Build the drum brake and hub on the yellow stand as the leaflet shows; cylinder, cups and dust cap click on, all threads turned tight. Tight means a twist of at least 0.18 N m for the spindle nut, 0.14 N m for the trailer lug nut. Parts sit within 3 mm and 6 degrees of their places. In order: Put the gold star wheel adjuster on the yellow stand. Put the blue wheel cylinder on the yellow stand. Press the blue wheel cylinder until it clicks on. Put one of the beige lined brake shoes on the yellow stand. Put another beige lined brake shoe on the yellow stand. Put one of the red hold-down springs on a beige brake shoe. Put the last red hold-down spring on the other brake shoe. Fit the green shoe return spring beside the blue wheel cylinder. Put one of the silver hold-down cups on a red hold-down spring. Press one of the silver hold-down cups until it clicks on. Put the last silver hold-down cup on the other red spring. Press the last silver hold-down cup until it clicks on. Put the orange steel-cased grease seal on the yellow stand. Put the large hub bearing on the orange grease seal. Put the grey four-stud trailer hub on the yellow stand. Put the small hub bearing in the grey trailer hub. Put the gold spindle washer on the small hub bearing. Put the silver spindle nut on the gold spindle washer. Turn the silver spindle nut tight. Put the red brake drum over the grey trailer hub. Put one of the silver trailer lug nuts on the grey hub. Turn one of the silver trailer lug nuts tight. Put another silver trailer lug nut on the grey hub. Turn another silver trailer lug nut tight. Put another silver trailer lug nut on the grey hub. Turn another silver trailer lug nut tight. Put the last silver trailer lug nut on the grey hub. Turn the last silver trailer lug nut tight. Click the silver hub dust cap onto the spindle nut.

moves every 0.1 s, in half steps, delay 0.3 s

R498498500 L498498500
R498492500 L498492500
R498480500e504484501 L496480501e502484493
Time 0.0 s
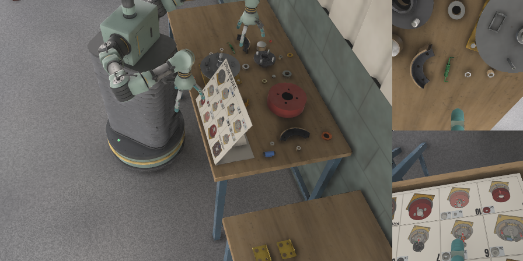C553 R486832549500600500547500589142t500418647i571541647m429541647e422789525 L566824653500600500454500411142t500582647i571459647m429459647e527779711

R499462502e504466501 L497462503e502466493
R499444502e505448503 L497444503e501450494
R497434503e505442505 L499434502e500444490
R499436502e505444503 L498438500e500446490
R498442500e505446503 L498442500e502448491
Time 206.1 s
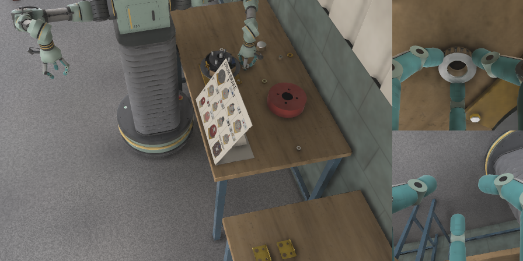C553 R337812572500600500559500581050t500467647i529516647m471517647e296776624 L569873650500600500473500404035t500525646i522488646m478487646e567801719

L499464502
L499480502
hold
hold
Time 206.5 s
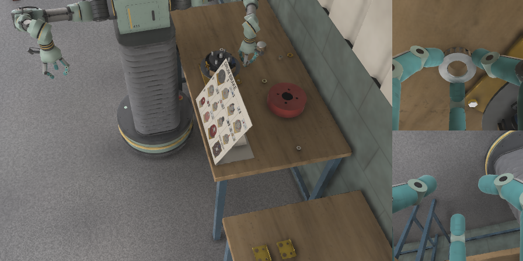C553 R337812572500600500559500581050t500467647i529516647m471517647e296776624 L569867650500600500473500404034t500525646i522488646m478487646e567801720

hold
L497468501
L492438498m508506497
L474408493
L453398487500502500500
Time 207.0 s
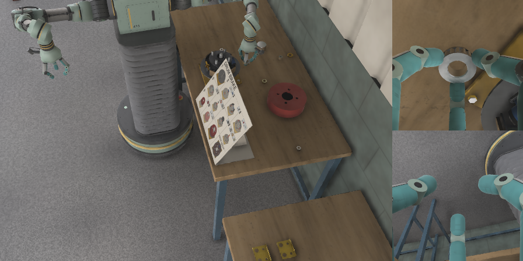C553 R337812572500600500559500581050t500467647i529516647m471517647e296776624 L569865650500600500473500404034t500525646i522488646m478487646e567800720

L436396480
L424400476
L415410473502502501500
L405424470502502501500
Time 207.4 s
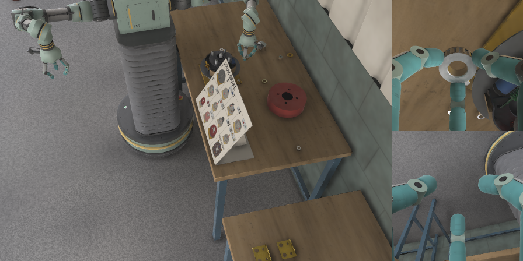C553 R337812572500600500559500581050t500467647i529516647m471517647e296776624 L565853649500600500473500404034t500525646i522488646m478487646e567799719

L395444468
L392464466500502500500e508458416
L401488469e505460421
L420502476
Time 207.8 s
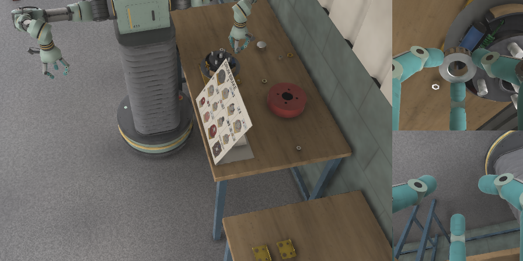C553 R337812572500600500559500581050t500467647i529516647m471517647e296776624 L551838644500600500471500404034t500525646i522488646m478487646e569794710

L450508487
hold
hold
L499498502
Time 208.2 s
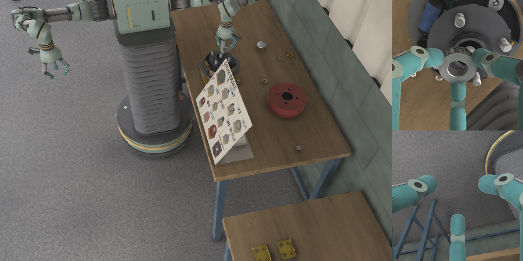C553 R337812572500600500559500581050t500467647i529516647m471517647e296776624 L534834638501600500470501404034t500525646i522488646m478487646e570788697

hold
Li493505497m509505496
L500500500
L501506503
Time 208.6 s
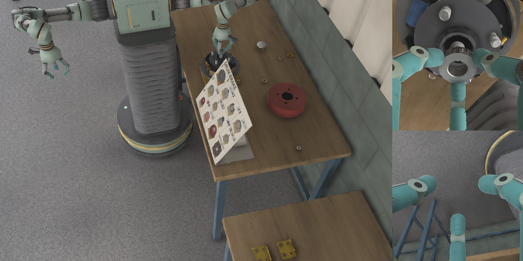C553 R337812572500600500559500581050t500467647i529516647m471517647e296776624 L531835638500600500470500404034t500525646i522488646m478487646e570787695

L501516503
L501526503499502502500
L501532503
L501532503
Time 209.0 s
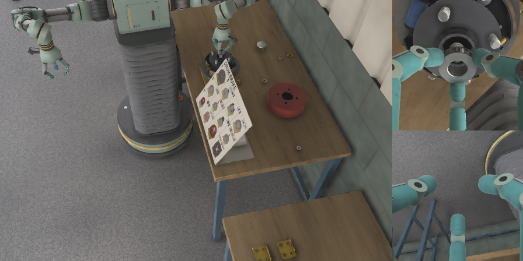C553 R337812572500600500559500581050t500467647i529516647m471517647e296776624 L531836637500600500470500404034t500525646i522488646m478487646e570787695

L500524504500500500500
L499514502
L499504502
hold
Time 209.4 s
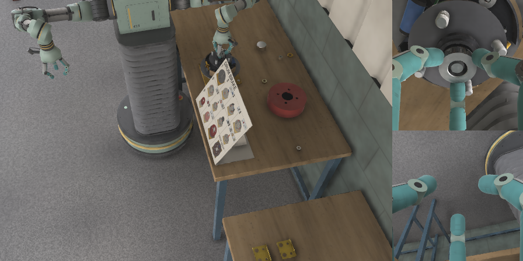C553 R337812572500600500559500581050t500467647i529516647m471517647e296776624 L531841637500600500470500405034t500525646i522488646m478487646e571789696

hold
Lt500495498i494504498m506504498
L501494503t500498499i498501499m502501499
L499490502t500501500i501500500m499500500
L499486502t500502500i502499500m498499500
L499480502t500503500i503498500m498498500
L499478502m498499500
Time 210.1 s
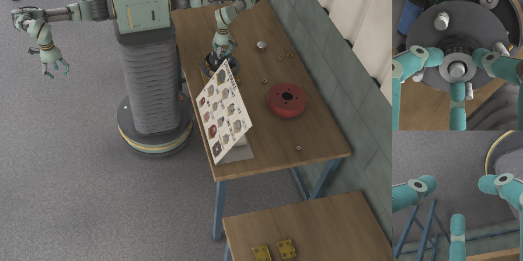C553 R337812572500600500559500581050t500467647i529516647m471517647e296776624 L531843638500600500470500405035t500526646i522488646m478487646e571790696

L501482503t500502500
Li501499500
Lt500501500m499499500
hold
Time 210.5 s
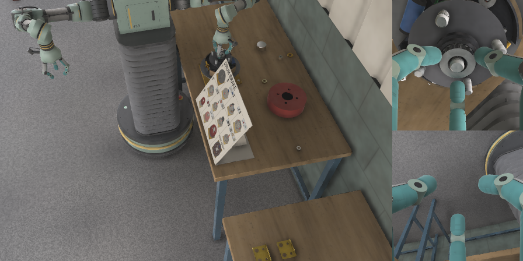C553 R337812572500600500559500581050t500467647i529516647m471517647e296776624 L531840638500600500470500405041t500529646i525486646m475486646e570789696

L499498502
hold
Lt500492500i493503500m507504500
Lt500489500i490505500m510506500
Lt500488500i490505500m510506500
Lt500496499i494503498m506504498
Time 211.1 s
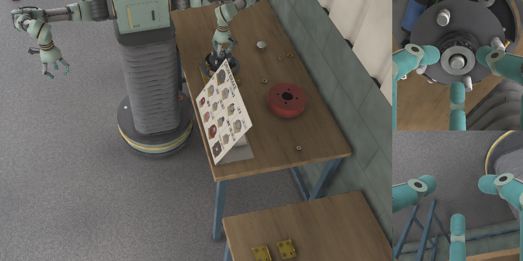C553 R337812572500600500559500581050t500467647i529516647m471517647e296776624 L531839638500600500470500405044t500530646i526486646m474485646e570789696

Lt500483492i479512488m521512488
Lt500496499i495503498m505503498
Lt500486493i483510490m517510490
Lt500507504i508496505m492495505
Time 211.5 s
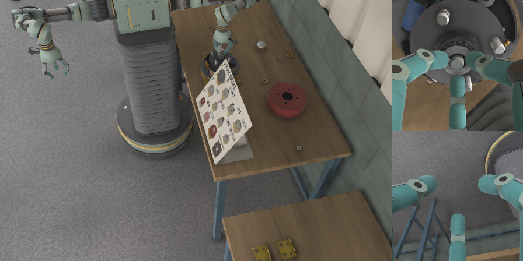C553 R337812572500600500559500581050t500467647i529516647m471517647e296776624 L531839637500600500470500405021t500518646i516490646m484491646e570789695

L501504503t500496498i494503497m506503497
L501514503t500507504i508495505m492495505
L499526502
L499534502m492495505
